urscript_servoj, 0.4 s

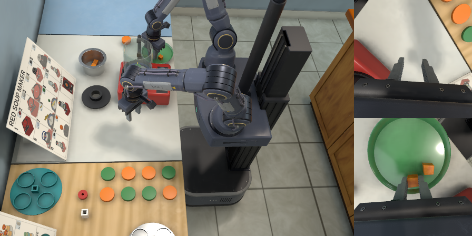R joints 0 23 -8 122 -30 36 -30, 371 -254 885, 0 0 -100, -73 68 0, 23. L joints -4 24 9 97 -25 66 -21, 461 179 1013, 0 0 -100, 71 71 0, 38. Torso joints 520. Base. Camera 442 945 2168, -11 -54 -83, -99 6 9
servoj([0.0059, 0.4100, -0.1316, 2.1287, -0.5161, 0.6251, -0.5268]) # right
rq_move(203) # right
servoj([-0.0751, 0.4249, 0.1525, 1.6870, -0.4445, 1.1500, -0.3636]) # left
rq_move(166) # left
set_torso([0.520])
set_base([0.000, 0.000, 0.0000])

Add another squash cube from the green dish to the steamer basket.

servoj([-0.0164, 0.3566, -0.1108, 2.0777, -0.4692, 0.7358, -0.5200]) # right
rq_move(255) # right
set_base([0.000, 0.000, -0.0002])
